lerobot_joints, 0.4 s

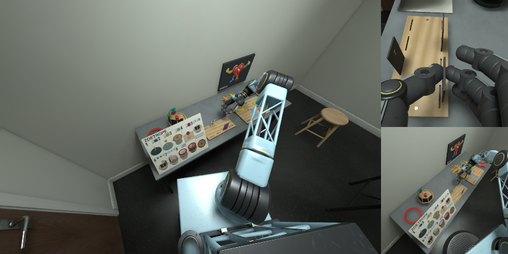R joints 34 69 9 63 24 93 -58, 718 -218 118, -30 76 -58, 93 36 0, 0, tips 0 -12 176, 30 24 178, 0 9 177, -30 23 178. Torso joints 555. Camera 13 192 918, 59 -8 -81, -14 -99 0
{"j1.pos": 34.4, "j2.pos": 69.3, "j3.pos": 8.8, "j4.pos": 62.7, "j5.pos": 23.8, "j6.pos": 92.9, "j7.pos": -57.9, "grip.pos": 0, "thumb_x.pos": 0.0, "thumb_y.pos": -11.9, "thumb_z.pos": 175.7, "index_x.pos": 30.3, "index_y.pos": 23.6, "index_z.pos": 178.0, "middle_x.pos": 0.0, "middle_y.pos": 8.8, "middle_z.pos": 176.8, "ring_x.pos": -30.3, "ring_y.pos": 23.4, "ring_z.pos": 177.9, "t1.pos": 555.5}

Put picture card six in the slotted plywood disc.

{"j1.pos": 32.2, "j2.pos": 62.7, "j3.pos": 10.6, "j4.pos": 74.2, "j5.pos": 31.0, "j6.pos": 81.5, "j7.pos": -52.1, "grip.pos": 0, "thumb_x.pos": 0.0, "thumb_y.pos": -0.8, "thumb_z.pos": 170.9, "index_x.pos": 30.3, "index_y.pos": 23.5, "index_z.pos": 178.1, "middle_x.pos": 0.0, "middle_y.pos": -6.3, "middle_z.pos": 169.4, "ring_x.pos": -30.3, "ring_y.pos": 23.3, "ring_z.pos": 177.9, "t1.pos": 555.1}
